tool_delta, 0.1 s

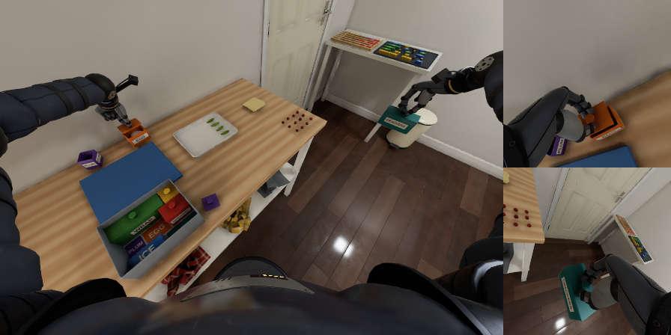R 574 390 530, 0 100 -1, -3 1 100, 14, tips 15 33 124, 23 61 125, 7 63 125, -10 43 56, -22 42 51. L -520 466 553, 0 100 0, 79 0 -61, 13, tips 15 -32 124, 24 -61 125, 6 -59 125, -10 -42 56, -22 -42 51. Base. Camera 572, 0 82 57, 100 0 0

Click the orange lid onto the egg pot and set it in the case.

R500500499500500500486t501509497i499495498m500496499r500499500l500500500 L501498503501499494487t501491497i499505498m500505498r500501501l500500500 B500500500
